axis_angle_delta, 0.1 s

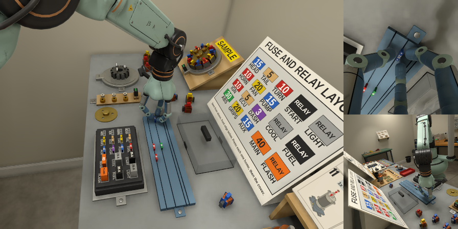R 470 339 36, -7 1 -100, 99 -8 -7, 18, tips 0 -17 147, 15 8 147, -14 8 147. Base. Camera 311 -172 520, 29 69 -66, 95 -31 9

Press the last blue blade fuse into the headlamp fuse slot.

position: 0.0 -0.1 -0.7; rotation: 0.34 -0.82 0.46 0.1; gripper: 1.8; thumb: 0.0 0.1 -0.1; index: 0.0 0.0 0.0; middle: 0.0 0.0 0.0
base: 0.0 0.0 0.0
